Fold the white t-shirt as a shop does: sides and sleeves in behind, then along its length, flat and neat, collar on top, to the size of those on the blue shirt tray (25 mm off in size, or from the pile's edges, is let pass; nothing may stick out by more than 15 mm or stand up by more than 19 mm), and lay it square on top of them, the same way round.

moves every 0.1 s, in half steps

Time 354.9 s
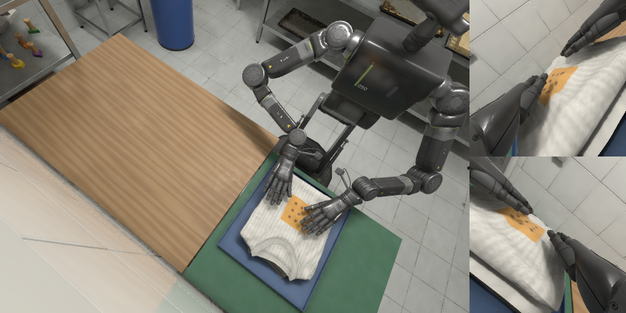C565 R574727318484591463464459416029t554604574i527644597m505653602r483645597l460623586e546683421 L608727289466591478577541549029t556396574i527357597m504346602r483355598l460380589e720704324

R536496555t499500500e497504527 L538496532500496500500
R533498549t502500500e498504523 L533496529500496500500
R528500542 L529498525
R522500533 L524498520500498500500
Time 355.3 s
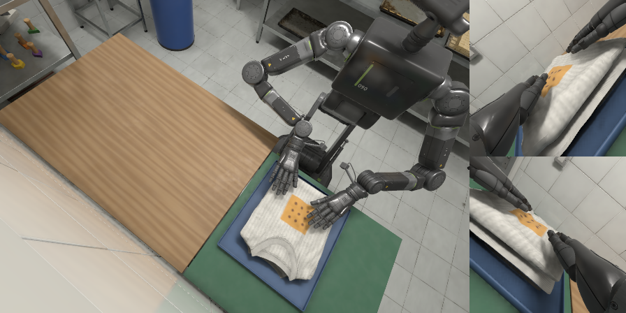C565 R580727327484591463464459416030t556604574i527644597m505653602r483645597l460623586e546684426 L615727294466591477576541551029t556396574i527357597m504346602r483355598l460380589e726705328

R516498524 L517500513500496500500
R509500515 L510500508
R503504508 L503502504
R500510502 L500508500
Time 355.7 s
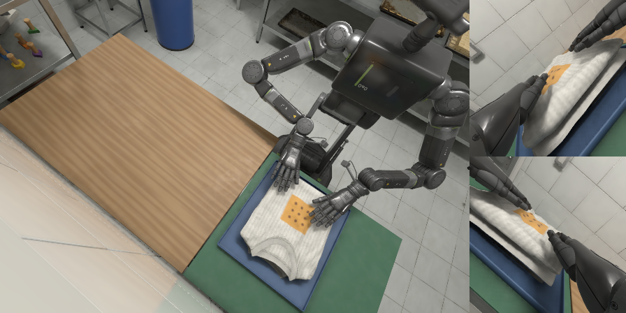C565 R582728330484591463464459416030t556604574i527644597m505653602r483645597l460623586e546685428 L616727296466591477575541552029t556396574i527357597m504346602r483355598l460380589e728706330

R502514500 L500516500
R502520500 L500522500
R502524500 L500526502
R500528500 L500528502
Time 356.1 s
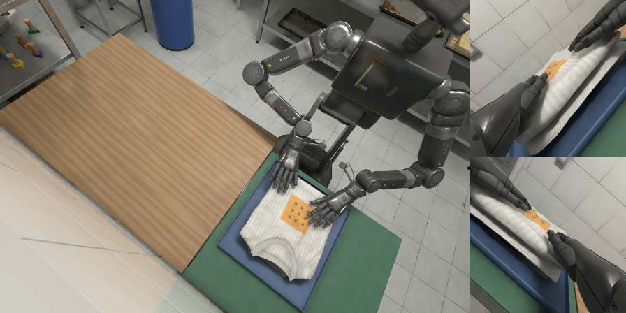C565 R582731329484591463464460416030t556604574i527644597m505653602r483645597l460623586e547687428 L616731296467591477575541552029t556396574i527357597m504346602r483355598l460380589e728707331

R500526500 L500526502
R500520500 L500520500
R500514500 L500514500
Ll500497496
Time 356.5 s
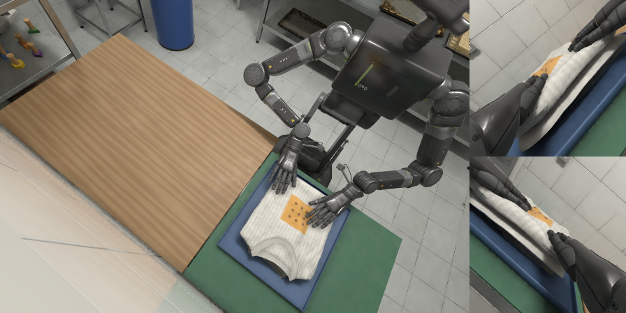C565 R582736329484591463464459416030t556604574i527644597m505653602r483645597l460623586e548689429 L616736296466591477575541552029t556396574i527357597m504346602r483355597l460380589e728708333

Ll500497495
Ll500497495
Ll499497495
Ll500499497
Rm499500500 Lt500501501l499499496
R500500500
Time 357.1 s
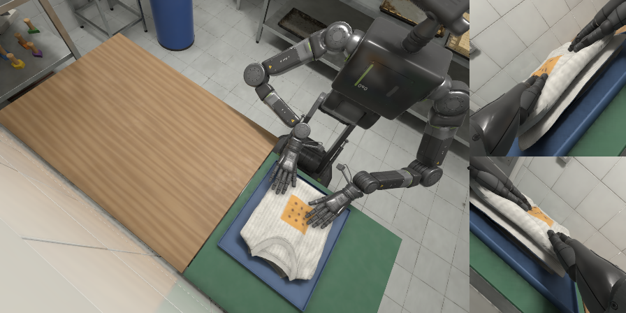C565 R582736329484591463464459416030t556604574i527644597m505653602r483645597l460623586e548689429 L616736296466591477575541552029t555396574i527357597m504346602r483355597l460378586e728708333

R498500498 L502500498l499497494
Ll500499500
L500500498l500501502
Rm501500500 Ll500502503
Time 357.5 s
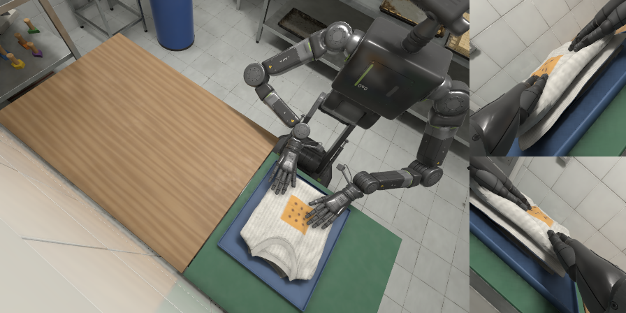C565 R582736329484591463464459416030t556604574i527644597m504653602r483645597l460623586e548689429 L616736295466591477575541552030t555397575i527357597m504346602r483355597l460376584e728708333

hold
hold
R500496500e497494496 L500496500t500499500
R502490502m499500500e495492495 L500490500
R502482502 L500482500
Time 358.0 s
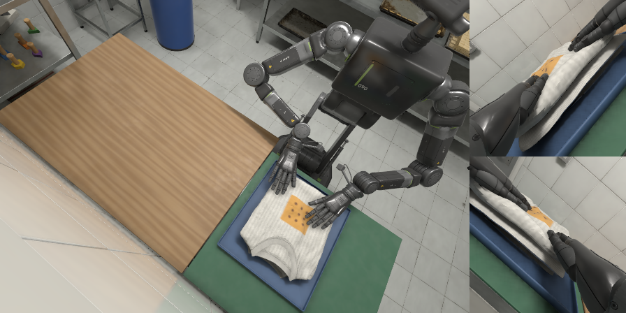C565 R582735329484591463464459416030t556604574i527644597m505654602r483645597l460623586e548688428 L616735295466591477575541552029t556396575i527357597m504346602r483355598l460377585e728708333

R502478502 L502478500t501500500
R500470500 L500472500t500500499
R500468500500502500500 L500468502
R500470500 L500468502t497499500
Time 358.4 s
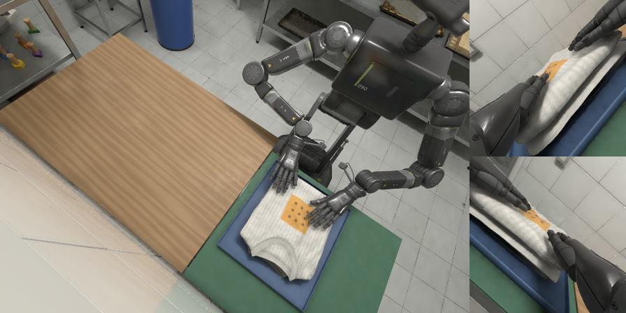C565 R582731329484591463464459416030t556604574i527644597m504654602r483645597l460623586e547687428 L616732295466591477575541552030t557397574i527357597m504346602r483355598l460377585e728707331

R502476500 L500474500t494498501
R502484498500496500500 L502484502t498499501
R503490495498492500500 L507492507502498500500t501500500
R506496487498486500500 L519498517502496500500t501500500
